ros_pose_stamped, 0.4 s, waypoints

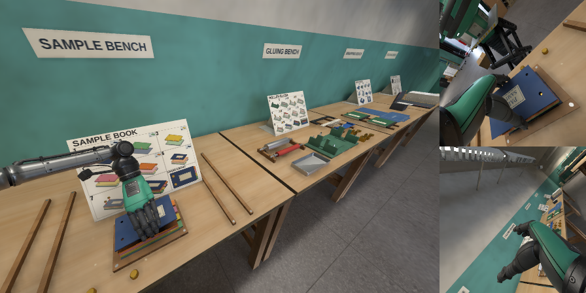R 203 -319 1459, 90 44 8, 41 -89 20, 96, tips 15 -12 123, 21 106 124, 4 106 125, -13 107 122, -28 104 102. L 449 202 889, 8 -10 -99, 92 39 3, 96, tips 18 4 125, 22 -119 118, 2 -116 125, -13 -116 119, -28 -111 98. Base. Camera 140 -9 1336, 85 -9 -53, -10 -100 1
right_pose: {position: {x: 0.2026, y: -0.3188, z: 1.4589}, orientation: {x: -0.643, y: -0.217, z: -0.729, w: 0.093}}
right_gripper: {position: 0.0960}
right_thumb: {thumb_x: 0.0150, thumb_y: -0.0120, thumb_z: 0.1231}
right_index: {index_x: 0.0211, index_y: 0.1056, index_z: 0.1242}
right_middle: {middle_x: 0.0040, middle_y: 0.1063, middle_z: 0.1253}
right_ring: {ring_x: -0.0125, ring_y: 0.1067, ring_z: 0.1216}
right_little: {little_x: -0.0281, little_y: 0.1044, little_z: 0.1022}
left_pose: {position: {x: 0.4489, y: 0.2019, z: 0.8887}, orientation: {x: 0.553, y: 0.831, z: -0.021, w: 0.060}}
left_gripper: {position: 0.0960}
left_thumb: {thumb_x: 0.0179, thumb_y: 0.0038, thumb_z: 0.1255}
left_index: {index_x: 0.0221, index_y: -0.1187, index_z: 0.1181}
left_middle: {middle_x: 0.0016, middle_y: -0.1162, middle_z: 0.1248}
left_ring: {ring_x: -0.0134, ring_y: -0.1163, ring_z: 0.1185}
left_little: {little_x: -0.0279, little_y: -0.1105, little_z: 0.0980}
base: {forward: 0.0000, left: 0.0000, turn_left: 0.000}

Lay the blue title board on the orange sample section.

right_pose: {position: {x: 0.2024, y: -0.3188, z: 1.4590}, orientation: {x: -0.643, y: -0.217, z: -0.729, w: 0.093}}
left_pose: {position: {x: 0.4487, y: 0.2021, z: 0.8848}, orientation: {x: 0.553, y: 0.831, z: -0.021, w: 0.059}}
left_gripper: {position: 0.0913}
left_thumb: {thumb_x: 0.0163, thumb_y: -0.0091, thumb_z: 0.1282}
left_index: {index_x: 0.0217, index_y: -0.1158, index_z: 0.1196}
left_middle: {middle_x: 0.0023, middle_y: -0.1081, middle_z: 0.1270}
left_ring: {ring_x: -0.0133, ring_y: -0.1139, ring_z: 0.1195}
left_little: {little_x: -0.0279, little_y: -0.1106, little_z: 0.0981}
base: {forward: 0.0000, left: -0.0001, turn_left: 0.000}
